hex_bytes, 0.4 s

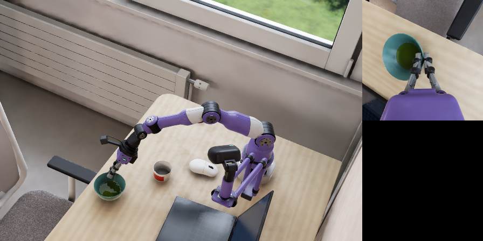R -139 1499 1145, -48 84 -25, -6 25 96, 4. Camera 2300, 6 72 69, 100 -8 0

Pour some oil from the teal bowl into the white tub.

8A57EB5FB8927C2641FFF
